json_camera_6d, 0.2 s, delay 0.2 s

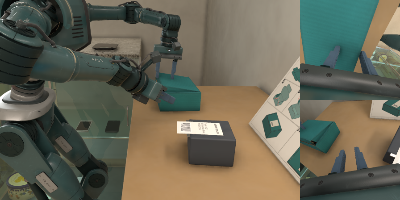R 52 -6 856, 65 32 69, 60 34 -73, 24. L 61 -100 1156, -10 94 32, -99 -7 -9, 51. Base. Camera 1204, 1 -95 -32
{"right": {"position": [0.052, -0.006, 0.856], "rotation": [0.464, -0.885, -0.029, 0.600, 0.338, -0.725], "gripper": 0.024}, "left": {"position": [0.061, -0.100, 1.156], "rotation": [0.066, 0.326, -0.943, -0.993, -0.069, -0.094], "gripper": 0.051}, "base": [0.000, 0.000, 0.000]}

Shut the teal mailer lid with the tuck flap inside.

{"right": {"position": [0.045, 0.008, 0.820], "rotation": [0.207, -0.977, 0.042, 0.596, 0.092, -0.798], "gripper": 0.024}, "left": {"position": [0.050, -0.086, 1.161], "rotation": [0.066, 0.331, -0.941, -0.980, -0.156, -0.123], "gripper": 0.046}, "base": [0.000, 0.000, 0.000]}
